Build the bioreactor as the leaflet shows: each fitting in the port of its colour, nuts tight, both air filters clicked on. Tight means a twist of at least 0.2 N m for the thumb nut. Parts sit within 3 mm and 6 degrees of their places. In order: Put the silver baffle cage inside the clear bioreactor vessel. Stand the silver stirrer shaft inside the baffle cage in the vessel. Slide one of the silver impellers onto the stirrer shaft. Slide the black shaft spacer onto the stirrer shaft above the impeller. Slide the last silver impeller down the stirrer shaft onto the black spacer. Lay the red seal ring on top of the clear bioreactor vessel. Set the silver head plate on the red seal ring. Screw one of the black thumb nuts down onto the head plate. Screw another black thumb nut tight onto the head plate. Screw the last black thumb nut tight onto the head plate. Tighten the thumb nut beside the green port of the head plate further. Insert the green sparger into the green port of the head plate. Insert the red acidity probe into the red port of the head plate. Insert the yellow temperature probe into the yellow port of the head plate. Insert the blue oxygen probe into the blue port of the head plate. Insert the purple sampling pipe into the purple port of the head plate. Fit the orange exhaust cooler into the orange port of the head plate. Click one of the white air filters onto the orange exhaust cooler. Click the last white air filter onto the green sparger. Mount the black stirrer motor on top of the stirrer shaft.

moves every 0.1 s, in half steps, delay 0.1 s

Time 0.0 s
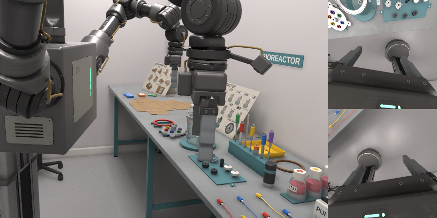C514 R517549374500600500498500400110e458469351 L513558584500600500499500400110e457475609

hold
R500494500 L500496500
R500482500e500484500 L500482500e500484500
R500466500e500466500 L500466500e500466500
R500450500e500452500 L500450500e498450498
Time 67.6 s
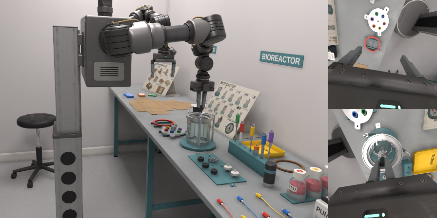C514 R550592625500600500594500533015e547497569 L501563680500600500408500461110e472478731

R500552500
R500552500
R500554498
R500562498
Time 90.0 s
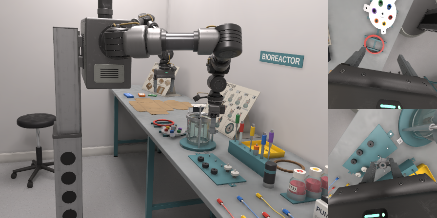C514 R558605580500600500519500598039e555506527 L503588690499600500408499461091e472492735

R477418616500502500500 L507610543500500498495e499580512
R477430622 L507610543e488592517
R476444626500502500500e488476571 L508610541500500500496e489590511
R477462614500502500500e470474605 L506598537
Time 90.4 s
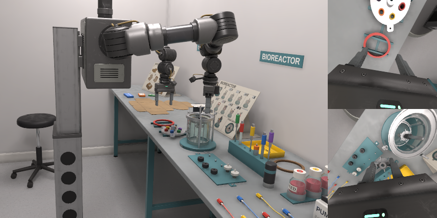C514 R554588602500600500521500598039e553495546 L505610699500600500408500461080e472508738

R479482596e465472599 L507584531
R488496571498502500500e469476579 L506560521
R491508545 L502544514
R495514524 L501528506
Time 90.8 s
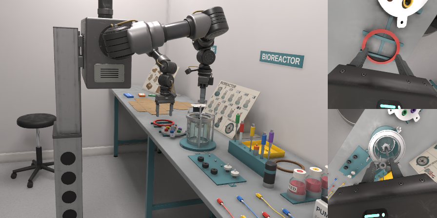C514 R550583622500600499522501598039e547491565 L506627706499600500408499461076e471520738

R499514510 L502518502
R500510502 L500510500
L500502500
R498500500
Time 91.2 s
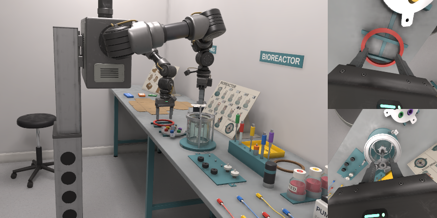C514 R550585625500600500522500597039e546492569 L506631707500600500408500461076e471522738

hold
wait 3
R500500498500500500490
R500502498
R500508498
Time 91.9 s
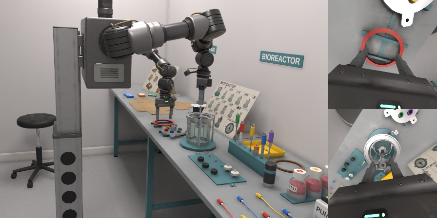C514 R550586625500600500522500597039e546493569 L506631707500600500408500461076e471522738

R500514500
R500518500
R500518500
hold
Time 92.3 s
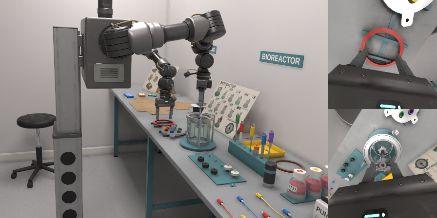C514 R550588625500600500522501597038e546494569 L506631707500600500408500461076e471522738

hold
hold
hold
hold
R500522500
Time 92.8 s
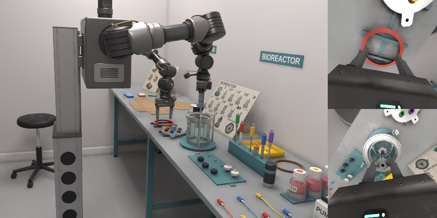C514 R550589625500600500522500597038e546495569 L506631707500600500408500461076e471522738

R500540500
R498556498
R500564498
R500568498
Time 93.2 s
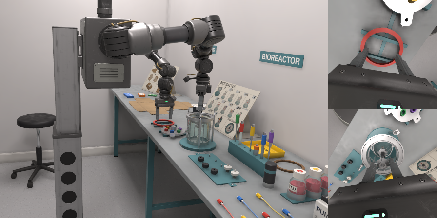C514 R550595625500600500523500597038e547498570 L506631707500600500408500461076e471522738

R500568498500500500500
R500562498
R498554498
R500544496
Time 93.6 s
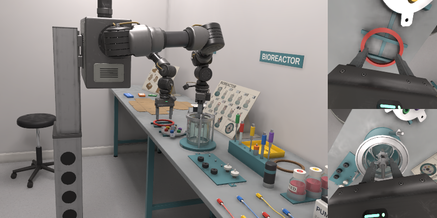C514 R550603625500600501523499597036e547506571 L506631707500600500408500461076e471522738

R500538496498500502491
hold
hold
R500528496
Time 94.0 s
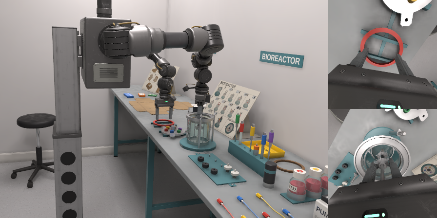C514 R550605625500600500523499597036e547507571 L506631707500600500408500461076e471522738

hold
hold
hold
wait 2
R500514496
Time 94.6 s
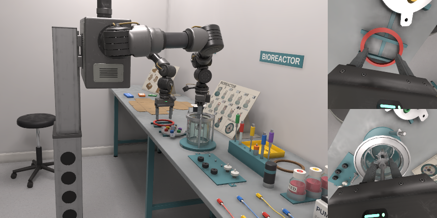C514 R550605625501600500523499597036e547507571 L506631707500600500408500461076e471522738

R500504496500500502514 L504502500
R500502496
hold
hold
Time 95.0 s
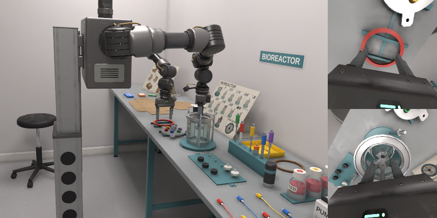C514 R550606625500600501523499597048e548507570 L506632707500600500408500461076e471522738

hold
hold
hold
hold
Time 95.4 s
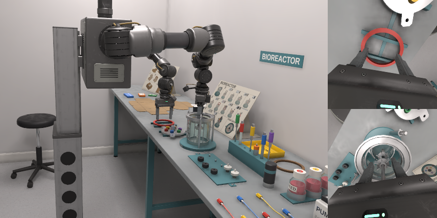C514 R550606625500600500523500597050e547507570 L506631707500600500408500461076e471522738

hold
R500498500
R500488500
R500480500e498478500
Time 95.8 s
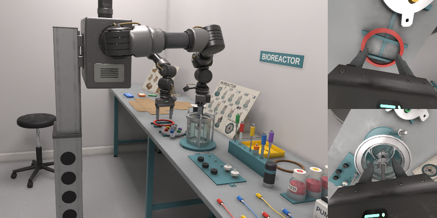C514 R550605625500600500523500597050e547507570 L506631707500600500408500461076e471522738

R500476500
R500480500
R500488500
hold
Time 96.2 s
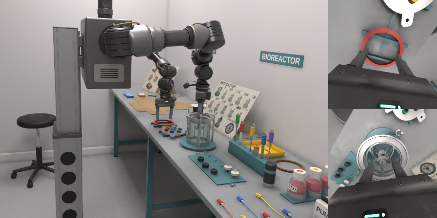C514 R550601625500600500523500597050e547504570 L506631707500600500408500461076e471522738

hold
R500500500500500500463
hold
hold
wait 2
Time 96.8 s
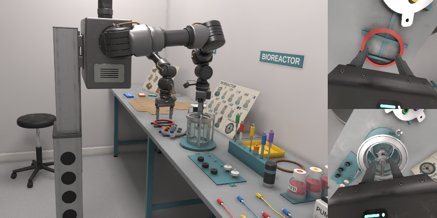C514 R550601625500600500523500597032e547503570 L506631707500600500408500461076e471522738

hold
R500506500
R500518500
R500530498
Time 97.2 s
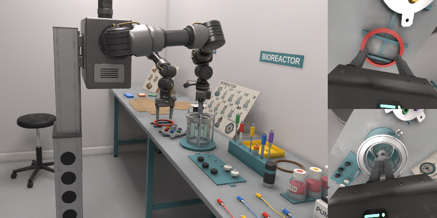C514 R550601625500600500523500597013e547503570 L506631707500600500408500461076e471522738

R498538498
R498550498
R500562498
R502564496
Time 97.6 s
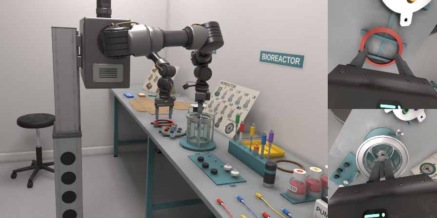C514 R550603625501600501523499597013e547505571 L506631706500600500408500461076e471522738

R500562496
R498554496
hold
R500534496
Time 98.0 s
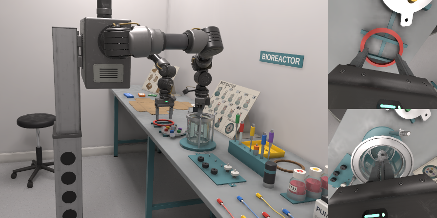C514 R550609625500600501523499597013e547510572 L506631706500600500408500461076e471523738

hold
hold
R500520496
R500510496
R500500496
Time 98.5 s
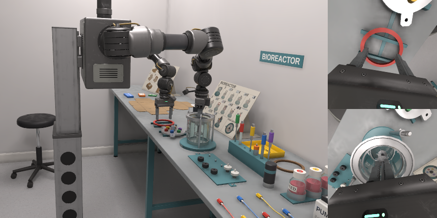C514 R550610625500600501523499597013e547510572 L506631707500600500408500461076e471523738

R500494498498500500517
R498492498
hold
hold
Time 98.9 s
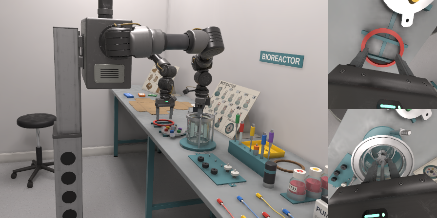C514 R550609625500600500523500597030e547509571 L506631707500600500408500461076e471523738

hold
hold
hold
R500476500 L498516500
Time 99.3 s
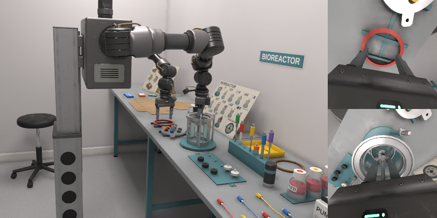C514 R550609625500600500523500597030e547509571 L506631707500600500408500461076e471522738

R500448500 L498530500
R500414500 L498536500
R498398498e496424485 L500528500
R501400494e494424483 L500514500
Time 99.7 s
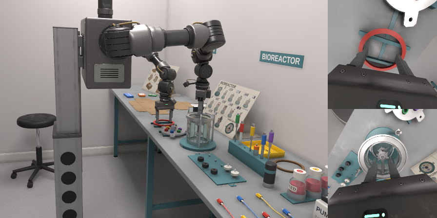C514 R550597625500600500523500597030e547503570 L506637707499600500408499461076e472526737

R500418484500498502500 L498504500500500498516
R503454458500496502500
R506486428500492500503 L500500500
R511518399500492500500
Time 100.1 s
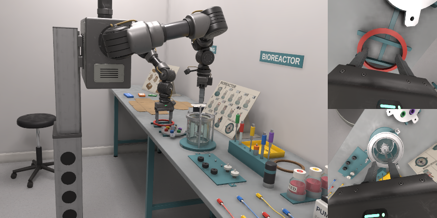C514 R550583620500600500521500598030e547491565 L506638707500600500408500461084e472527737

R511534380500490500500
R512548375500490502500e526522390
R510554376500488500503e520526392
R509560380500490500500e514532395
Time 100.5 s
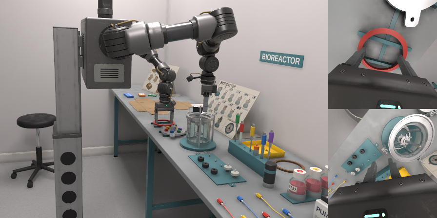C514 R552590597500600501514499599036e552493545 L506638707500600500408500461089e472527737

R507562380498490500500e507534398
R509564380498490500500e501536400
R509566382500490500503
R511568384500490500500
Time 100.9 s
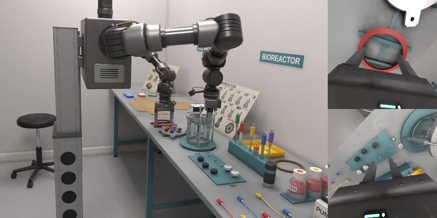C514 R554602574500600500507500600039e554499525 L506638707500600500408500461089e472527737

R508572386500490500500e484566394
R510574390500490500500
R509574398500492500503
R507568414500492500500e474552429
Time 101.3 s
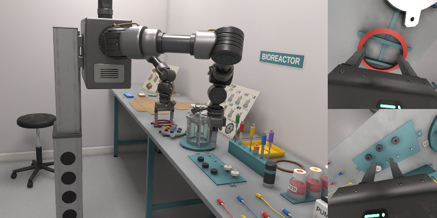C514 R556616552500600500500500600042e551511504 L506638707500600500408500461089e472527737

R505558434498494500500e479540449
R503544456e485530468
R501534472500498500500e488528479
R502524486e490526483
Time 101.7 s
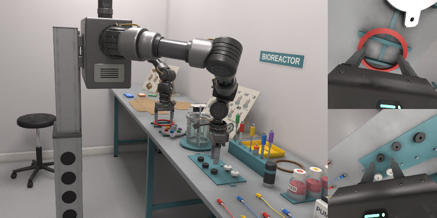C514 R557627540500600500497500600042e547519494 L506638707500600500408500461089e472527737

R501516494e493524491
R500508498
hold
hold
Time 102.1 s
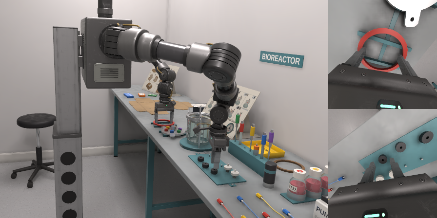C514 R557630538499600500497500600042e545523491 L506638707500600500408500461089e472527737

hold
hold
L500474498
L503444492
R500500500 L515410473
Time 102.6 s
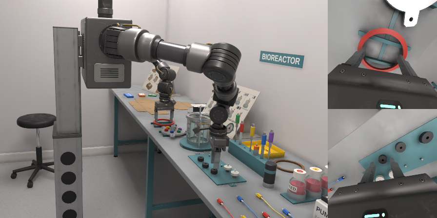C514 R557630539499600500497500600042e545523491 L506635707500600500408500461089e472526737

L526394450e530434487
L540390426
L548400411
L553412399500500502500
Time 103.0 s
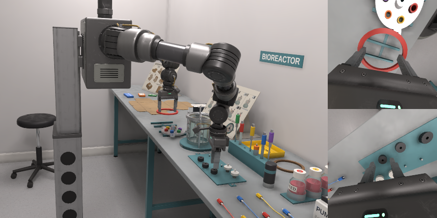C514 R557630539500600500497500600042e545523491 L512615696501600500408501461089e476514736

L556418395
L558424392e579450420
L558432390e576450412
L561438388e573458403
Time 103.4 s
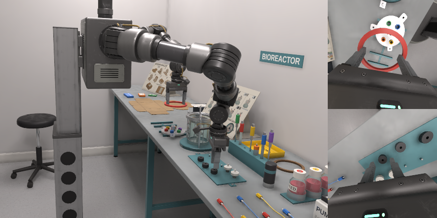C514 R557630539499600500497500600042e545523491 L523599676500600500408500461089e490505723

L561442384e565460403
L563446384e560464396
L563452380e555454381
L565460380e548456374
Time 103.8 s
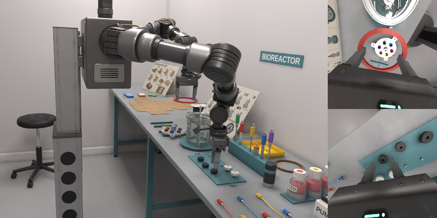C514 R557630539499600500497500600042e545523491 L535588653500600500408500461089e503496703

L563468380
L556484391
L548502407
L532532443
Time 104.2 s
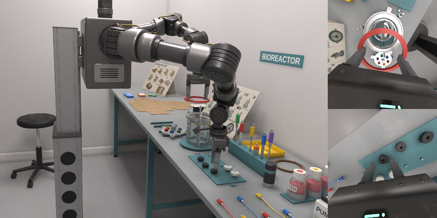C514 R557630538499600500497500600042e545523491 L547583630500600500408500461089e512491679

L517552472
L505556492
L500546498
L500532502
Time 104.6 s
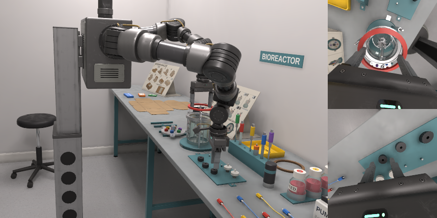C514 R557630539499600500497500600042e545523491 L550592625500600500408500461089e515498669

L500520502
L500510500
hold
hold
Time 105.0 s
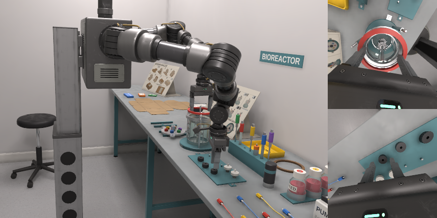C514 R557630539499600500497500600042e545523491 L550596625500600500408500461089e516501669

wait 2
L500502502
L498506502502500500500
L498512504
L498512502
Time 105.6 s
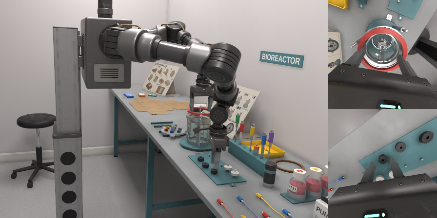C514 R557630539499600500497500600042e545523491 L550597625500600501408500461089e516502669

L500512504
L500512502
L500512502
L500512500
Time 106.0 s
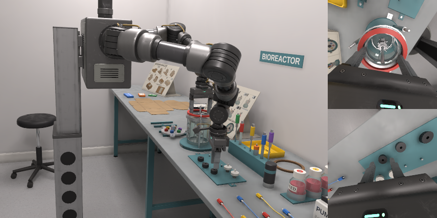C514 R557630539499600500497500600042e545523491 L550599625500600501408500461089e516504669

L500512500
L498512500
hold
hold
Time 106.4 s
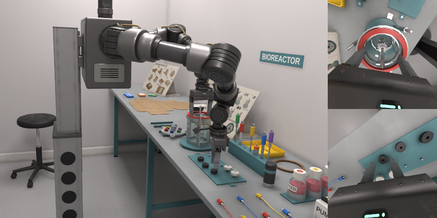C514 R557630539499600500497500600042e545523491 L550602625500600501408500461089e516505669

L500500500502500500488
hold
L500500500
hold
